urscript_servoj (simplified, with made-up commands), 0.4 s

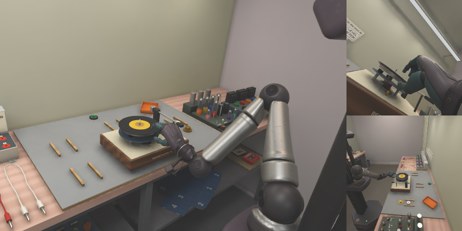R joints 47 53 61 134 -11 -86 -50, 566 56 145, 93 -4 -37, 37 11 92, 18, tips 15 24 124, 15 70 125, 6 43 74, -10 40 66, -21 39 60. Torso joints 596. Base. Camera -126 645 637, 65 -64 -41, -66 -74 11
servoj([0.8117, 0.9198, 1.0713, 2.3325, -0.1888, -1.5068, -0.8682])
rq_move(207)
set_thumb([0.015, 0.024, 0.124])
set_index([0.015, 0.070, 0.125])
set_middle([0.006, 0.043, 0.074])
set_ring([-0.010, 0.040, 0.066])
set_little([-0.021, 0.039, 0.060])
set_torso([0.596])
set_base([0.000, 0.000, 0.0000])

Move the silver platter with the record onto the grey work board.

servoj([0.7988, 0.9303, 1.0594, 2.2962, -0.1951, -1.4846, -0.8636])
set_middle([0.006, 0.044, 0.074])
set_base([0.000, 0.000, -0.0003])
